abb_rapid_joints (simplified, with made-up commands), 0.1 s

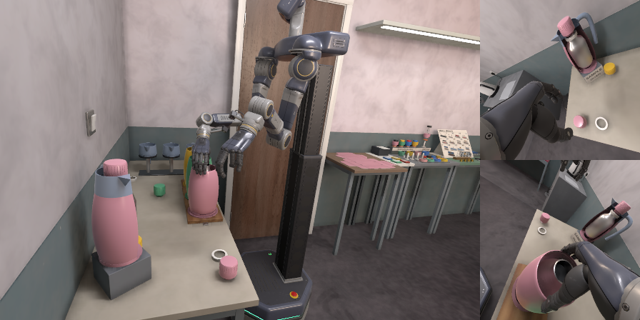R joints -41 22 23 70 26 -71 -58, 438 77 241, -6 4 -100, 29 96 2, 96, tips 17 -16 122, 21 108 123, 4 109 124, -13 105 121, -28 102 103. L joints -17 13 61 109 -3 -79 -15, 408 424 352, 0 0 -100, -84 -54 0, 64, tips 15 -7 124, 24 -86 125, 7 -86 125, -10 -40 66, -21 -39 60. Torso joints 828. Base. Camera 613 1206 635, -28 -92 -29, -96 27 8
T_ROB_R: MoveAbsJ [-40.7,22.1,22.7,69.6,25.9,-71.5,-58.3], v10, fine, tool0;
T_ROB_R: g_MoveTo 96.0;
T_ROB_R: Set_thumb [16.9,-16.1,121.6];
T_ROB_R: Set_index [21.4,108.5,123.0];
T_ROB_R: Set_middle [3.5,109.0,123.6];
T_ROB_R: Set_ring [-13.1,105.3,121.3];
T_ROB_R: Set_little [-27.8,102.2,103.4];
T_ROB_L: MoveAbsJ [-17.1,13.3,60.6,109.0,-3.0,-79.4,-14.5], v10, fine, tool0;
T_ROB_L: g_MoveTo 63.9;
T_ROB_L: Set_thumb [14.9,-7.2,124.1];
T_ROB_L: Set_index [24.3,-86.3,125.4];
T_ROB_L: Set_middle [6.5,-85.9,125.1];
T_ROB_L: Set_ring [-9.6,-39.9,66.0];
T_ROB_L: Set_little [-21.5,-39.0,59.6];
Set_torso [828.4];
Set_base [0.0,0.0,0.0];

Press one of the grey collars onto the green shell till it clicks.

T_ROB_R: MoveAbsJ [-46.9,16.3,23.5,76.0,18.1,-60.5,-35.2], v300, fine, tool0;
T_ROB_R: g_MoveTo 95.1;
T_ROB_R: Set_thumb [14.9,15.4,126.6];
T_ROB_R: Set_index [20.5,92.6,127.4];
T_ROB_R: Set_middle [4.1,100.1,125.1];
T_ROB_R: Set_ring [-12.0,100.3,122.3];
T_ROB_R: Set_little [-27.6,102.3,103.8];
T_ROB_L: MoveAbsJ [-16.9,13.6,60.5,108.8,-3.3,-79.3,-14.6], v20, fine, tool0;
T_ROB_L: g_MoveTo 64.1;
T_ROB_L: Set_thumb [15.0,-7.0,124.1];
T_ROB_L: Set_index [24.2,-86.5,125.4];
T_ROB_L: Set_middle [6.5,-85.3,125.1];
T_ROB_L: Set_ring [-9.6,-39.8,66.0];
T_ROB_L: Set_little [-21.3,-39.0,59.7];
Set_base [0.2,0.0,0.0];
